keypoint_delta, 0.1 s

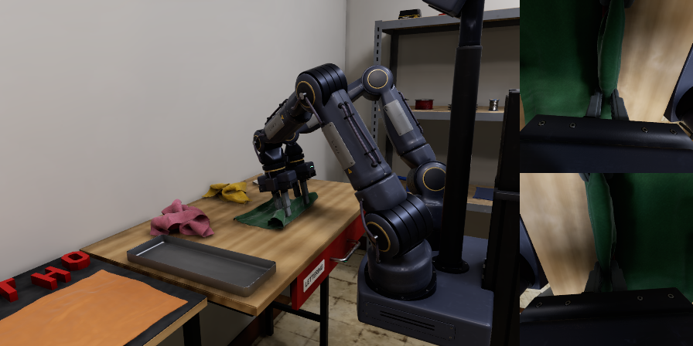R 129 390 1204, 19 97 -13, -82 23 52, 14. L 62 391 1097, 19 97 -12, 83 -23 -52, 14. Base. Camera 1219, -1 24 97, 100 3 0

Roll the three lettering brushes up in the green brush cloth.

R485504508517491490526495485 L486505509517490490526494484 B500500500
